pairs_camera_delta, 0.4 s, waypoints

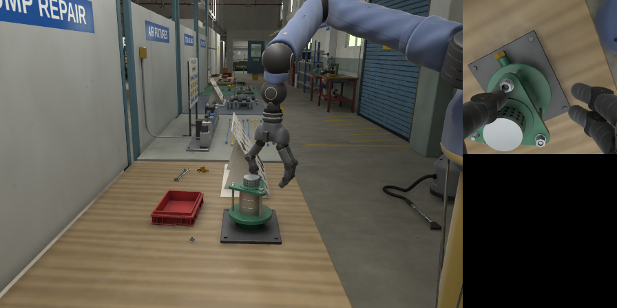R 120 72 1117, -2 96 27, 85 15 -50, 77, tips 0 -52 177, 15 48 178, -15 48 178. Base. Camera 540, 1 -96 -27

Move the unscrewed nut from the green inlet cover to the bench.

position x=-16 y=-7 z=+25 rotation rx=-0.1 ry=+0.1 rz=-0.1 grip=-4 thumb thumb_x=+0 thumb_y=+3 thumb_z=+0 index index_x=+0 index_y=+0 index_z=+0 middle middle_x=+0 middle_y=+0 middle_z=+0 | base forward=+0 left=+0 turn_left=+0.0
